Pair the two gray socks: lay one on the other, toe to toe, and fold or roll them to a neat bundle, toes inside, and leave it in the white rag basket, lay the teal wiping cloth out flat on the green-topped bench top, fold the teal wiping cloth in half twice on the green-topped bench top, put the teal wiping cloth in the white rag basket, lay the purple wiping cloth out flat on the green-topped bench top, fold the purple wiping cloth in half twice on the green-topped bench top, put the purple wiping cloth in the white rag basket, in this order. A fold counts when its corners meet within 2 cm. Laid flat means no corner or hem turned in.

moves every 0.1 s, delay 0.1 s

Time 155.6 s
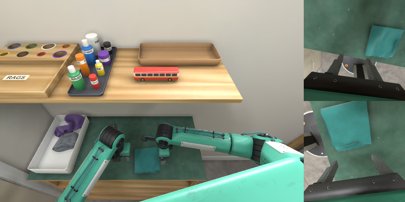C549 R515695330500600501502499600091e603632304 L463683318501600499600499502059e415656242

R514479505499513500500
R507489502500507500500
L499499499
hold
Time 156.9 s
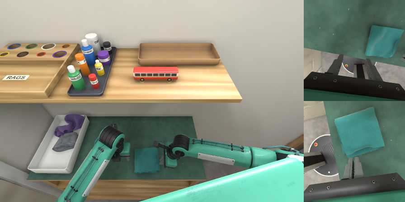C549 R512706319463593500504501600004e617632289 L463683318501600499600499502059e415656242

R492519497
R495511499500500501500
hold
hold
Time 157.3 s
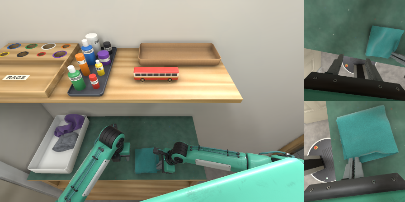C549 R509715317458591500501501600004e614635286 L463683318501600499600499502059e415656242

R499501499
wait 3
R499500498
R498500496
R497500494
R496500492
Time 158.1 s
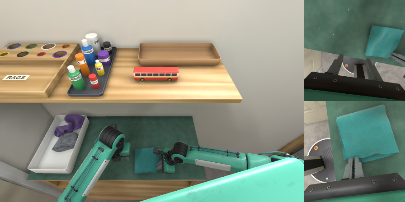C549 R509715317457591500501501600004e614635286 L463683318501600499600499502059e415656242

R496499491
R497499492
R498500494
hold
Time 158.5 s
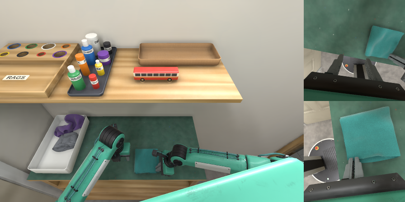C549 R507715314457591500501501600004e614636285 L463683318501600499600499502059e415656242

hold
hold
R501493499
R503484500500500499505
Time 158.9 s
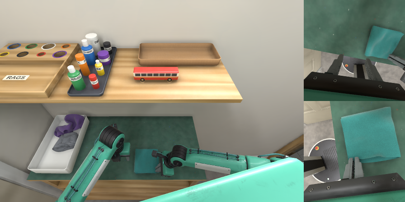C549 R507715314457591500501501600004e614636285 L463683318501600499600499502059e415656242

R506474506500501498500
R510468512500502497510
R515466520500503494500
R517466525500504492510
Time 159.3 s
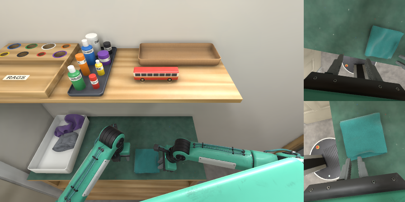C549 R511703318461592501504501600018e617632287 L463683318501600499600499502059e415656242

R518468527500504492500
R516471525500503493500
R512478519500503494500
R507486512500502496500
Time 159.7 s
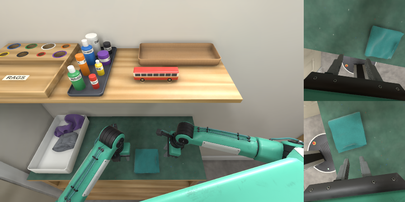C549 R519690329472596503509500600028e620626294 L463683318501600499600499502059e415656242

R503493505
R501497500500500499503
R500499499
hold
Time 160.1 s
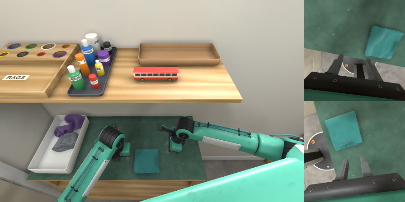C549 R520687332474597502511500599031e620624296 L463683318501600499600499502059e415656242

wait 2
L504505501
L509512504500501499500
L516520507
L521528510501501498500
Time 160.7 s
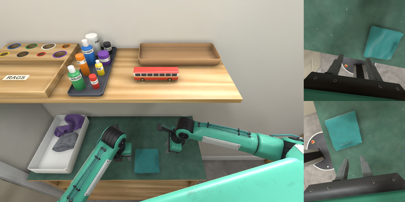C549 R520687332474597502511500599031e620624297 L465686319501600499600499502059e417657243

L525533512501502498500
L526535512500502498500
L521533509500501498500
L514530505501501498500
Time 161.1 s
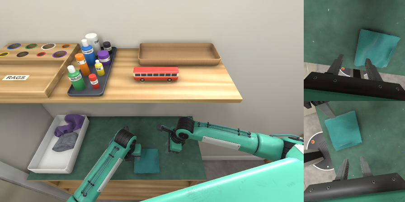C549 R520687332474597502511500599031e620624297 L476700324504600499600496500059e424657246

L507526502
L502522500
L500515499
L500509499
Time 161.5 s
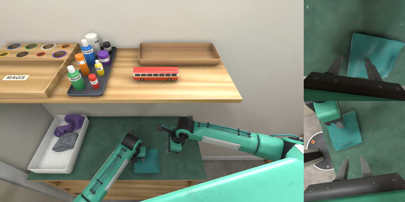C549 R520687332474597502511500599031e620624297 L480712326505600499600495499059e428657247

L499504499
hold
hold
hold
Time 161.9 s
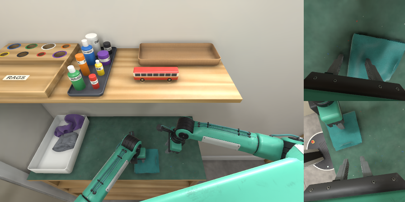C549 R520687332474597502511500599031e620624297 L480714326505600500600495499059e428657247

L500502499
L499502499
L498502498
hold
L499503498
L501503499500500499489
L503502499500500498500
L506502499500500497477
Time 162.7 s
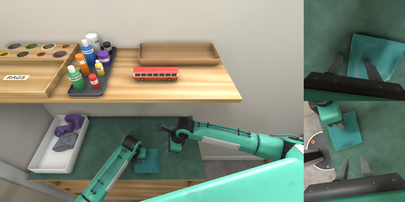C549 R520687332474597503511500599031e620624297 L480714327506600500600494499051e428657247

L508502498500500497500
L508502498500500497490
L510502498500500495490
L508501498500500494490
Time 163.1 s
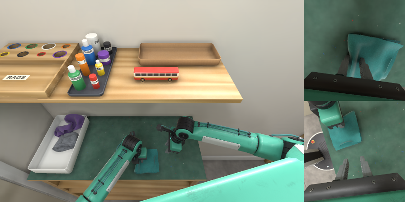C549 R520687332474597502511500599031e620624297 L483714326510600500600490499028e429658246

L509501498500500496490
L508501498500500498490
L505501499500500499491
L503501499500500499491
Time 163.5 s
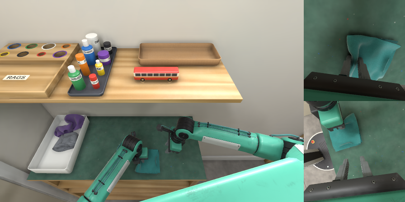C549 R520687332474597502511500599031e620624297 L485714326514599500599486499012e430658246

L500502499500500499494
L500502499500501499494
hold
hold
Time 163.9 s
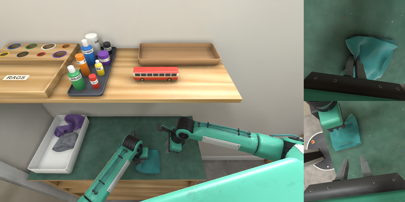C549 R520687332474597503511500599031e620624297 L486714326515599499599485498005e430658246

hold
L499503499
hold
hold
L498502499
hold
L499503499
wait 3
L498502499
hold
hold
L499503499
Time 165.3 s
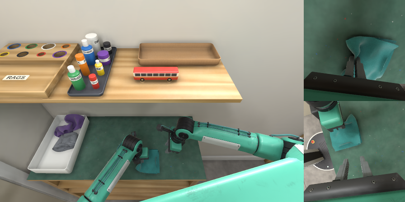C549 R520687332474597503511500599031e620624297 L486714326515599499599485498005e430658246

hold
hold
hold
L498502499
hold
hold
L499503499
hold
hold
hold
L498502499
hold
hold
L499503499
hold
hold
L498502499
hold
L499503499
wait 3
L498502499
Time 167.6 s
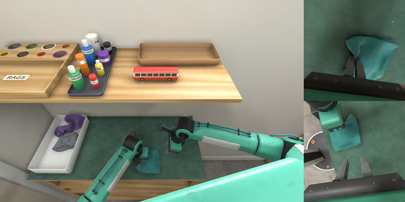C549 R520687332474597502511500599031e620624297 L486714326515599499599485498005e430658246

hold
hold
L499503499
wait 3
L498502499
hold
hold
L500496499500499502500
L501489499500499504500
L504477500500500507500
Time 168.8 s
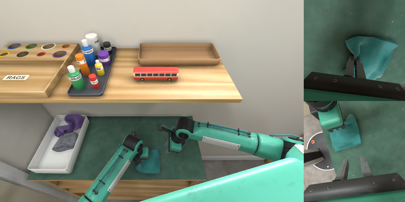C549 R520687332474597502511500599031e620624297 L486713326513599499599487499004e431658246

L505466500500500508500
L502458499500500505500
L497454499
L491451500500500497500
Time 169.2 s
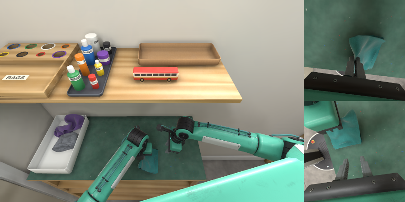C549 R520687332474597502511500599031e620624296 L487697326504600500600496499004e432657249

L485451500500500493500
L475455499500500492500
L467460500500499493500
L458466500500499493500e462493506
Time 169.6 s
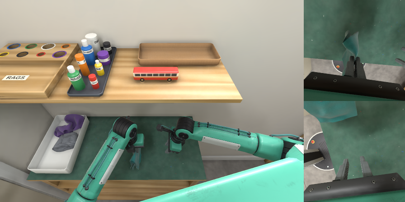C549 R520687332474597502511500599031e620624297 L479677326514599500599486499004e429656250

L450471500500500494500e437484511
L445475501499500495500e424475511
L443479501499500496500e420467508
L441486501500500497500e421460501
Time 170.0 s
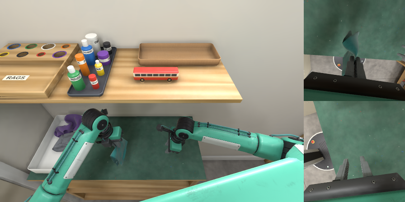C549 R520687332474597502511500599031e620624296 L458665327522598500598478499004e405650253

L439492500e436465491
L437495500e455474483
L437498500
L437499500
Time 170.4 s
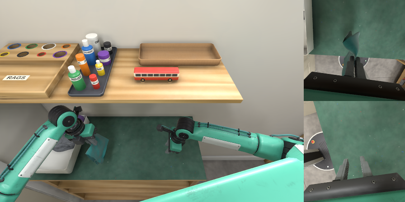C549 R521687331474597502511500599031e621624296 L431662328523597500597477499004e377636250

R500500499 L437500500
L439500500
L444499500
L450499499
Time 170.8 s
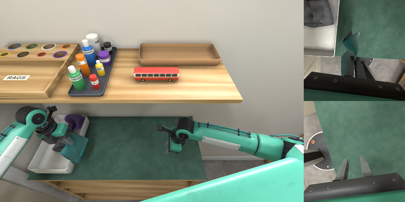C549 R521688331474597502511500599031e621624296 L404662329524597500597476499004e365628242

L456500499500500501500
L462503499500500503500
L467506499500500504500
L473510498500500505500
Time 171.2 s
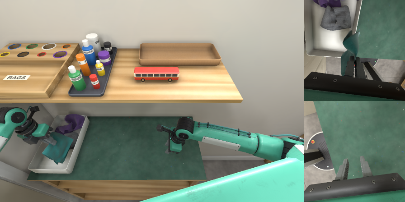C549 R521688331474597502511500599031e621624296 L386663330522598500598478498004e359622238

L479514498500500507500
L488520498500500507500
L496524499500500506500
L502527499500500505500
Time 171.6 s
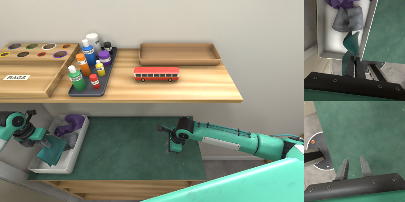C549 R521688331475597503511500599031e621624296 L378671329513599499599487499004e358621237

L505528499
L506528498
L505527498e513516500
L499524499500500499500e512515500
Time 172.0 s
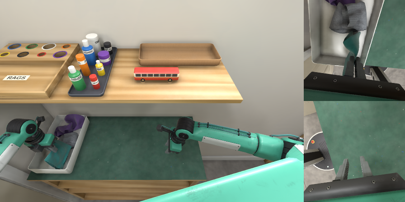C549 R521688331475597502511500599031e621624296 L379684329510599499599490499004e361625237

L494522499500500497500
L488520499500500497500
L484520498501500496500
L482519498501500496500
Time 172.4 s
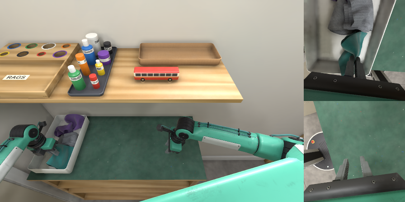C549 R521687331475597502511500599031e621624296 L376694330514599499599486499004e365629237

L482518498500499496500
L482517499500500497500
L481516499500500497500
L482515498
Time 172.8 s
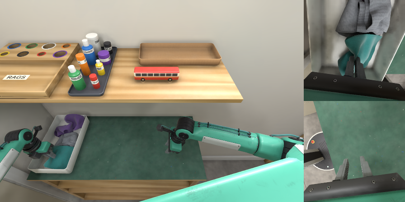C549 R521687332475597503511500599031e621624297 L367702330521598499598479499004e366629238

L484514498500500498500
L489510499
L493505499501500500531
L497502499
